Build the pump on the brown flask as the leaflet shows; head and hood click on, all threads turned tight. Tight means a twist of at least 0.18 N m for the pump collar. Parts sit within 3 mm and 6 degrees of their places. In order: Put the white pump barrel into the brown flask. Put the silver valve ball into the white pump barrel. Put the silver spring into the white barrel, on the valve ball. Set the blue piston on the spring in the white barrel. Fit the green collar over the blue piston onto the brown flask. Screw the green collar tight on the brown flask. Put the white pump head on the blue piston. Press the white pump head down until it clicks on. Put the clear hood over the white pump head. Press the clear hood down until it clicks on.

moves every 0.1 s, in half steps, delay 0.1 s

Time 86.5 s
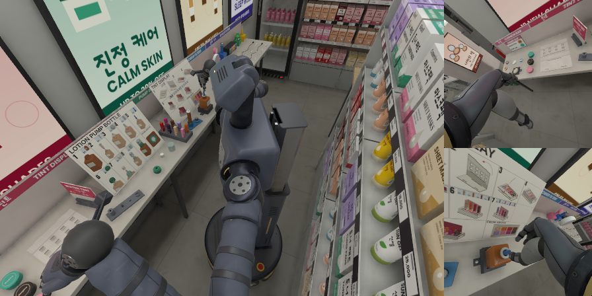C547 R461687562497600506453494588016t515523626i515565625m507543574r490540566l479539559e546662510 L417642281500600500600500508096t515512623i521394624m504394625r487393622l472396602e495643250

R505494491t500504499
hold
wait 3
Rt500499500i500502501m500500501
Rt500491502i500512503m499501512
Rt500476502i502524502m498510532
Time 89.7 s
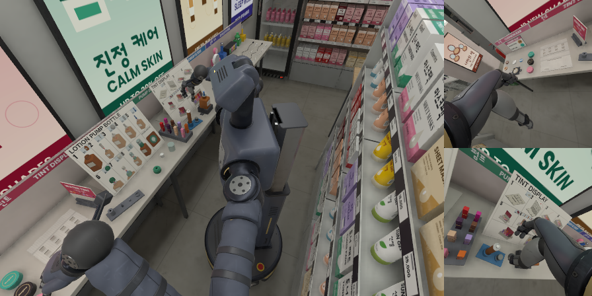C547 R443679517498600504423495564047t516517624i524579625m506580625r490540565l478539559e539658516 L417642281500600500600500508096t515512623i521394624m504394625r487393622l472396602e495643250

R450502411498478499500e429476531
R445502413498476499500t500499500e417470529
R443502413498476499500e411466527
R442504408498478499500e399462520
R444508404498478499500e393460513
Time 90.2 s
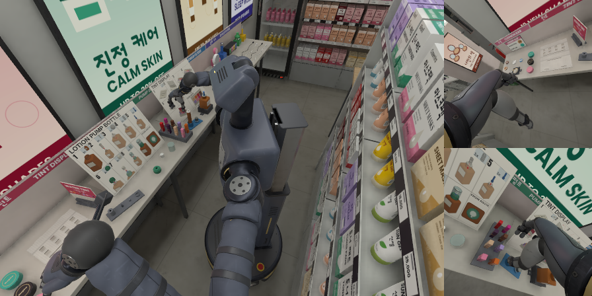C547 R429680493498600503411497546055t515512624i524582625m506582625r490540566l478539560e519651524 L417642281500600500600500508096t515512623i521394624m504394625r487393622l472396602e495643250

R450514400498476499500
R457522397498476499500
R466528398498478499500
R472534398500478500500
R479540401500478500500
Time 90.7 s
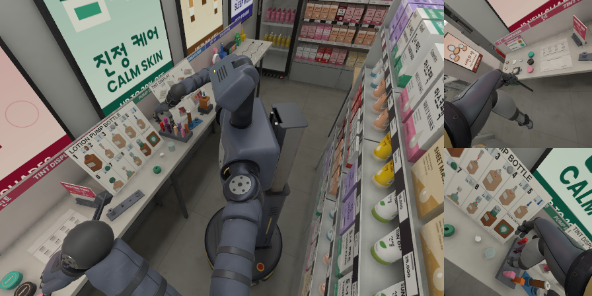C547 R416685466499600501404499526056t515512624i524582625m506582625r490540566l478539560e489640525 L417642281500600500600500508096t515512623i521394624m504394625r487393622l472396602e495643250

R482546406498478499500
R482552412498478499500
R480556416498478499500
R475558418498478499500e416502451
R472558419498478499500
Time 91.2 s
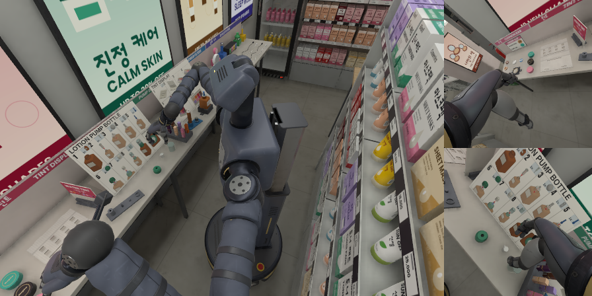C547 R410698441500600501400500506056t515512624i524582625m506582625r490540566l478539560e463637515 L417642281500600500600500508096t515512623i521394624m504394625r487393622l472396602e495643250

R472560427498480499500
R477562440498484499500
R487552467499490502500
R495542490
R500532500
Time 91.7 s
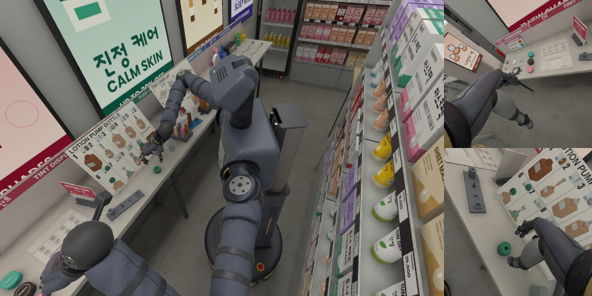C547 R404713424500600500401500490056t515512624i524582625m506582625r490540566l478539560e446642503 L416642281500600500600500508096t515512623i521394624m504394625r487393622l472396602e495643250

R501526503
R500522500
R500518500
R500510500
hold
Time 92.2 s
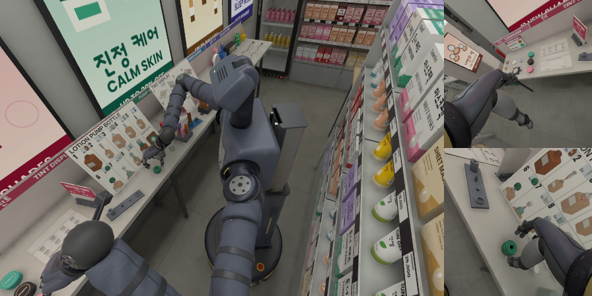C547 R404721424500600500401500490056t515512624i524582625m506582625r490540566l478539560e445646502 L417642281500600500600500508096t515512623i521394624m504394625r487393622l472396602e495643250

hold
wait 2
R502510501499498497500t500503500i500499500m500499500
R502522501t501507500i500497500m500497500r500500499l501500499
R501530503t500502500i500499500m500499500r500501500l501500500
R500530500t500507500i500496500m500496500r500500499l500500499
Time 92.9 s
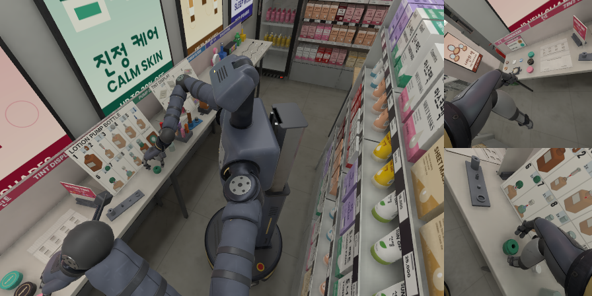C547 R404723425501600500401501489052t515514624i524581625m506581625r490540566l479539560e445647502 L417642281500600500600500508096t515512623i521394624m504394625r487393622l472396602e495643250

R500524500t500498500i500499500m500499500r500500501l500500501
R500516500t500503500i500496500m500497500l500500501
Rt500504500i500495500m500496500l501500500
Rt500504500i500495500
Rt500504500i500495500m500496500l500500499
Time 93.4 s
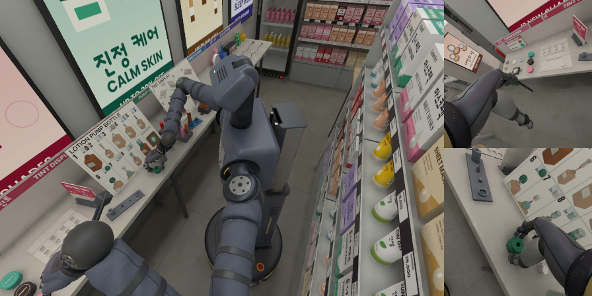C547 R404728425501600500401501489043t515519624i524576625m506577625r490540567l479539560e444650501 L417642281500600500600500508096t515512623i521394624m504394625r487393622l472396602e495643250

R500500500500502500500t500504500i500495500m500496500
Rt500499500i500499500m500496501
R502500501500502500500t500499500m500496501
Rt500504499i500497499m500500499r500500499
R500500500t501512498i500495499m500499499r500500498l500500499
